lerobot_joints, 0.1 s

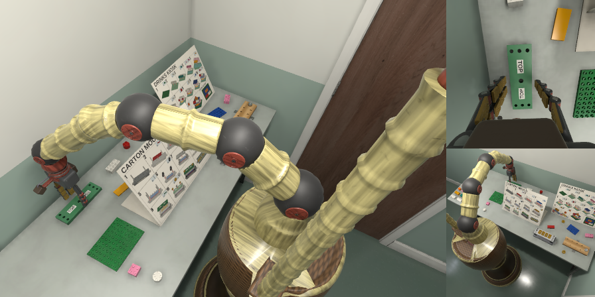R joints -23 53 25 54 0 48 102, 720 290 48, 0 0 -100, -98 -17 0, 69. Torso joints 299. Base. Camera 41 442 993, 31 -58 -75, -81 -58 11
{"j1.pos": -22.7, "j2.pos": 52.5, "j3.pos": 25.0, "j4.pos": 54.0, "j5.pos": 0.3, "j6.pos": 48.1, "j7.pos": 102.5, "grip.pos": 52, "t1.pos": 299.2, "forward.pos": 0.0, "left.pos": 0.0, "turn_left.pos": 0.0}

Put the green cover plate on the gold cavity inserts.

{"j1.pos": -22.6, "j2.pos": 52.4, "j3.pos": 25.1, "j4.pos": 54.1, "j5.pos": 0.3, "j6.pos": 48.0, "j7.pos": 102.5, "grip.pos": 52, "t1.pos": 299.1, "forward.pos": 0.0, "left.pos": 0.1, "turn_left.pos": 0.0}
